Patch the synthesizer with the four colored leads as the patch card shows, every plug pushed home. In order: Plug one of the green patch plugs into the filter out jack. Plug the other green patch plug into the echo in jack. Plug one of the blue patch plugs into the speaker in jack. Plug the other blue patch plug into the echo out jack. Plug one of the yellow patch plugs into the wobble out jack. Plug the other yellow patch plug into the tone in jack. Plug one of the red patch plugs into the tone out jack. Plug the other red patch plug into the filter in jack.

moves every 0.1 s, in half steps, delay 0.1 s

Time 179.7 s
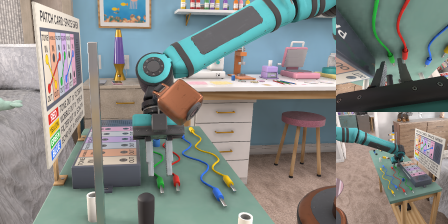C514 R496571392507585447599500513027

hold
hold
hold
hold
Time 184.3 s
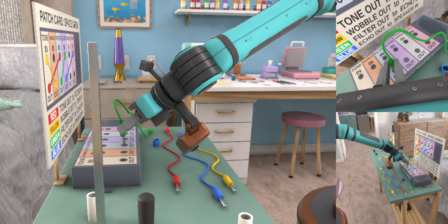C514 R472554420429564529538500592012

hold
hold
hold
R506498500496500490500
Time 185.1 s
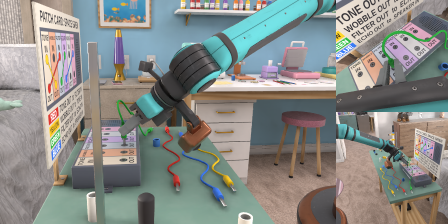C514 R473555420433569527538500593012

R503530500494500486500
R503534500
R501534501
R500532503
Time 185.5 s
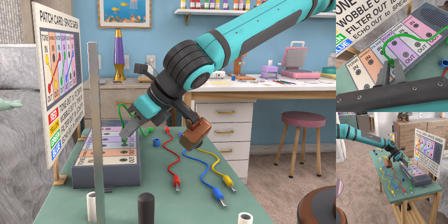C514 R474557420438574525538500593012

R500524503
hold
R501520501
hold
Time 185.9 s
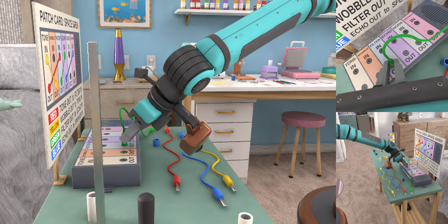C514 R474560420438574525538500593012

hold
R500508503
R500496503
R500494503
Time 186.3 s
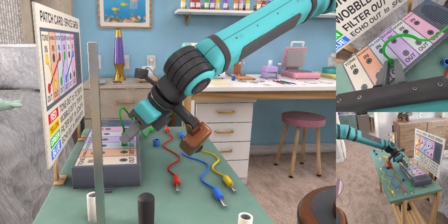C514 R474560420438574525538500593012

hold
hold
hold
R501494501499500501515
hold
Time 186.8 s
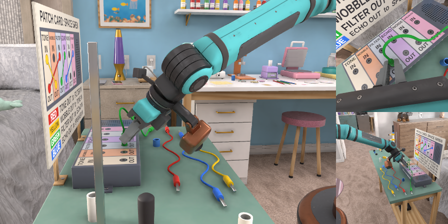C514 R474560420440576525538500593012

hold
R501498501500500500500
R510486501499504499500
R525466497498508496500
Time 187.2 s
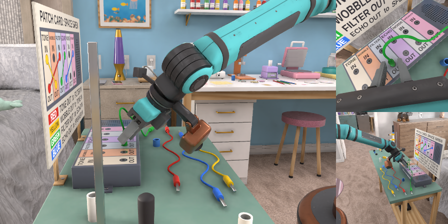C514 R474559420439576525538500593027

R542446499496522493500
R555434509494542489500
R557436521490564485500
R556444534487582482500
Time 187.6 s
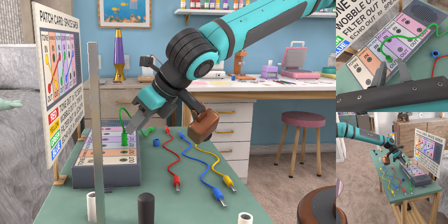C514 R480552420446579531550501586027

R552456544484596482500
R545466551481606485500
R541474556478610488500
R535480559477612489500
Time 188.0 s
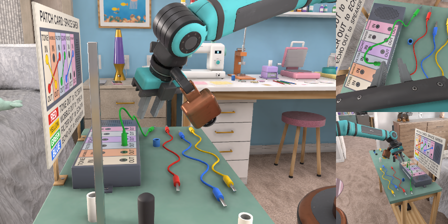C514 R487545426473586544586501551027

R531482563476612494500
R526484563473612496500
R521486565473612502500
R517486566473610505500
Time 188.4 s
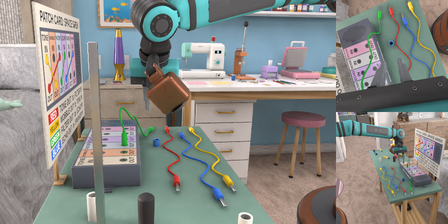C514 R492543436502592538600501492027

R513488568475610509500
R509490569475608515500
R502490571476608519500
R498490572478608523500
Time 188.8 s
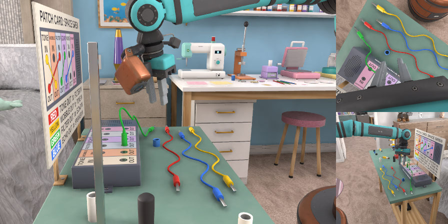C514 R494542446515597519577501436027

R491492574482608527500
R488496574487608531500
R483500573491608533500
R483504570497608535500
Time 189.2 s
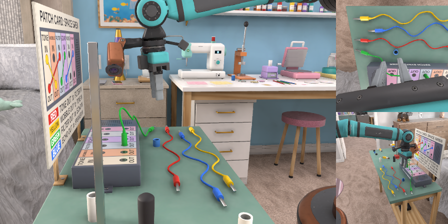C514 R492541458506600503528501404027

R483508567501608537500
R485514565505608535500
R486516561512608534500
R489522558515608531500
